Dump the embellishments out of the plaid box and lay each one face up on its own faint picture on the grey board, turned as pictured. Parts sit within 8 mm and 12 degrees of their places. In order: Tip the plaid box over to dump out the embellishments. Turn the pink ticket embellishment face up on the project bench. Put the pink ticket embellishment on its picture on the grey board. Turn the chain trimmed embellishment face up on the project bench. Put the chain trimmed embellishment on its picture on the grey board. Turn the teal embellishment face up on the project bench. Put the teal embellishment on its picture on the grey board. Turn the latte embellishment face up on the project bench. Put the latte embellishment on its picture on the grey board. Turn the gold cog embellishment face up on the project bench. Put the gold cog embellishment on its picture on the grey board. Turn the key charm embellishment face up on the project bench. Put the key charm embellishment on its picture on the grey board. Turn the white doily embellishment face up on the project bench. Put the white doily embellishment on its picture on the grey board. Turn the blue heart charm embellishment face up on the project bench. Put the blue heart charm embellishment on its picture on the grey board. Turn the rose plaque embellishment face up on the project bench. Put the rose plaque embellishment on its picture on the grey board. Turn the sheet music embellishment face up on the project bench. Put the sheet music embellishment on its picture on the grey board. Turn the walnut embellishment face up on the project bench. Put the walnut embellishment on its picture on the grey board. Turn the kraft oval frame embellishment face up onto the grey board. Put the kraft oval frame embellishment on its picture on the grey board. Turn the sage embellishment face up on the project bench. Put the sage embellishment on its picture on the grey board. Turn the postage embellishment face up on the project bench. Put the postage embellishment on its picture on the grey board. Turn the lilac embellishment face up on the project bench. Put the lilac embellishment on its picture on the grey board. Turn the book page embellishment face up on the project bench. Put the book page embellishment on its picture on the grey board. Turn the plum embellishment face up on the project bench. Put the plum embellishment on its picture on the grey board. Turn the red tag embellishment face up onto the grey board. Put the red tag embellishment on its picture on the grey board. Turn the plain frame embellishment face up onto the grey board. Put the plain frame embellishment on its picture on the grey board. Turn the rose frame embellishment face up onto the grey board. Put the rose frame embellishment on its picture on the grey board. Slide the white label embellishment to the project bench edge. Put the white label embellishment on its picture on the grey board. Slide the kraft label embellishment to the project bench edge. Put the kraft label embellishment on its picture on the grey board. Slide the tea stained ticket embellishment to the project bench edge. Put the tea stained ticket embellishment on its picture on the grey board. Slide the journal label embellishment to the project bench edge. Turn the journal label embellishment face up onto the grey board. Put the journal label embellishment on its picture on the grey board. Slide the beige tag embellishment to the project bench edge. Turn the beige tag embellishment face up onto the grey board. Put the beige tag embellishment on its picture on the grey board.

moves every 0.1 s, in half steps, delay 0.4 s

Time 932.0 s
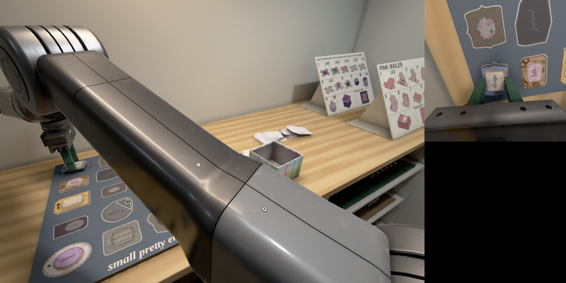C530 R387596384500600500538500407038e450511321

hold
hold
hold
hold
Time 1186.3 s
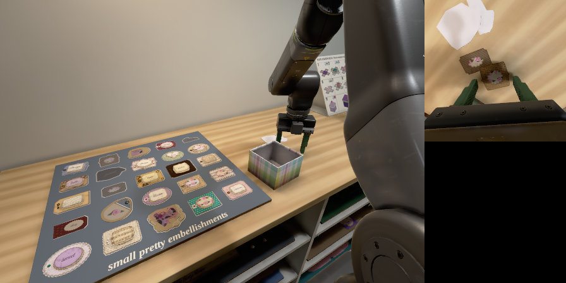C530 R566597405500600500598500481072e550467347

R499502498500500500497
hold
hold
R499502498500500500496
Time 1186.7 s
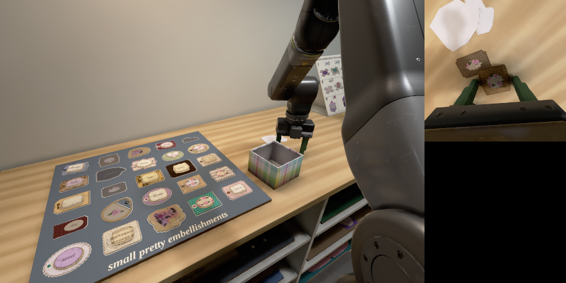C530 R566600405500600500598500481071e550469349

hold
R499502498500500500497
hold
R499502498500500500497
hold
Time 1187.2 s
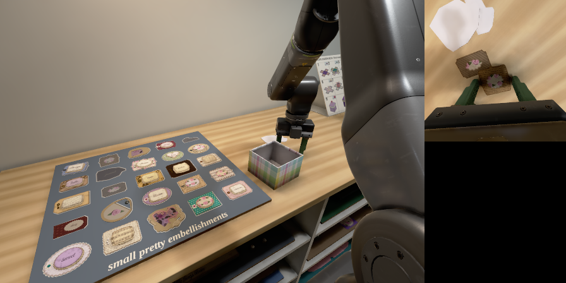C530 R566600405500600500598500481068e550469349

hold
hold
hold
R504502493
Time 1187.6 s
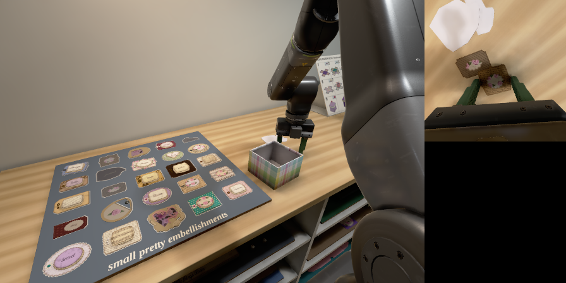C530 R566600405500600500598500481064e550469349

R510502489
R513502488
R515502488500504500500
R515502488500510500500
R515502488500516500500
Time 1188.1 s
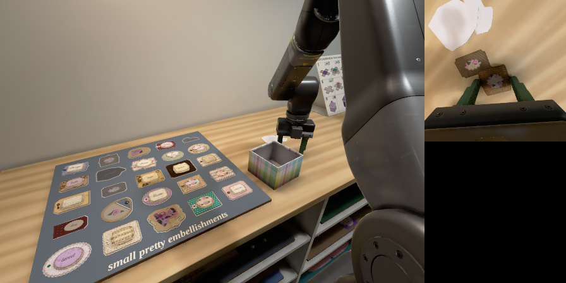C530 R567600404500600500598500481064e550469349

R515502488500524500500
R515502488500530500500
R513502488500532500500
R513502488500532500500
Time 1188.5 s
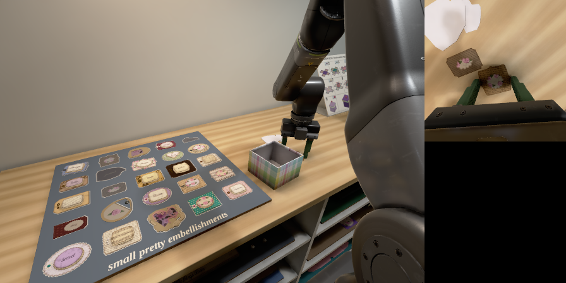C530 R570600402500600500597500474064e552468348

R511502489500534500500
R510502491500534500500
R508502492500534500500
R508502492500534500500
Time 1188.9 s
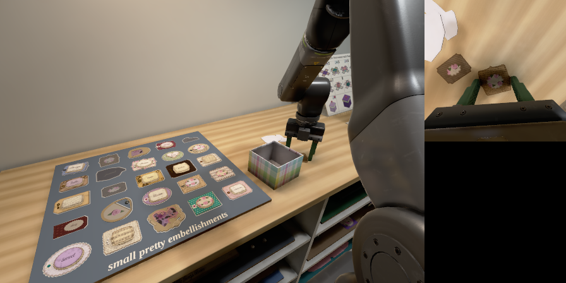C530 R573600400500600500588500453064e554467348

R508502492500532500500
R509502494500532500500
R509502494500534500500
R508502492500534500500
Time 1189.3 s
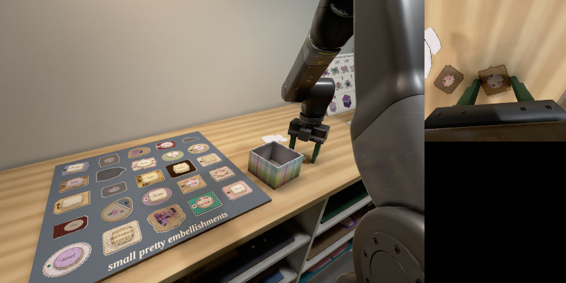C530 R575600399500600500575500434064e555467347

R508502492500534500500
R508502492500532500500
R506502492500530500500
R504502493500526500508
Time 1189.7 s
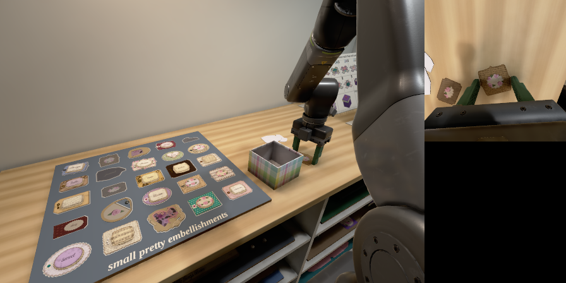C530 R577600398500600500554500416064e556467347

R503502495500516500500
hold
hold
hold
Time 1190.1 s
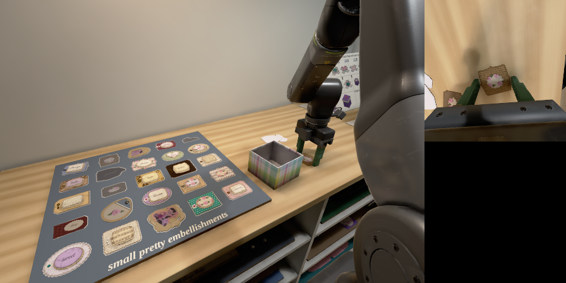C530 R579600397500600500536500407064e557467347

hold
R498490499500490500460
R496482501500476500460
R494484508502448499460
R491494513500418500461
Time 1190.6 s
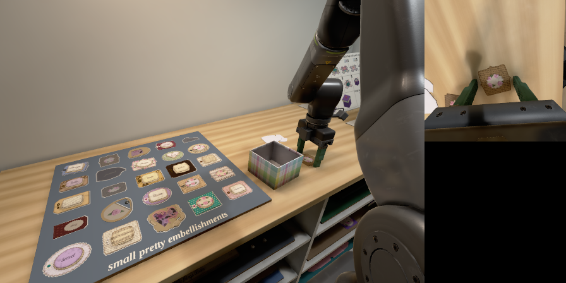C530 R579600397500600500532500405072e558466347

R490500515500404500500
R490500517500402500500
R490498515500402500500
R490498515500402500500
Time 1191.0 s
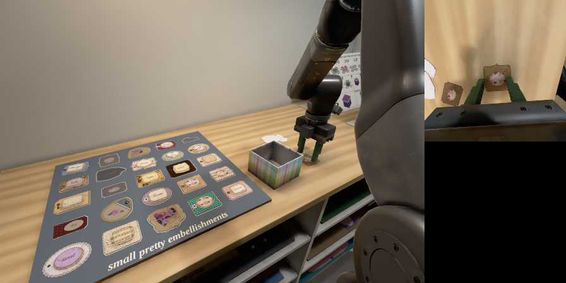C530 R578598399500600500566500425032e557466346

R490500517502402499500
R490502515502406499500
R490502511500424500500
R494504508500446500500
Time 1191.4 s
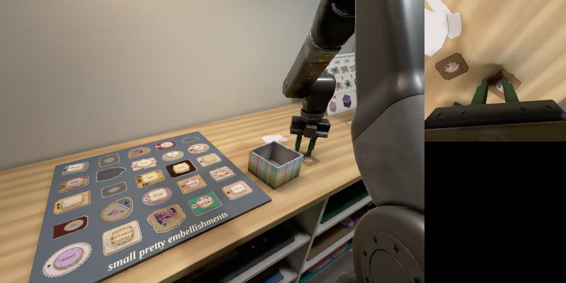C530 R576598403500600500600500490028e555467348

R497508503500472500500
R498508499
hold
hold
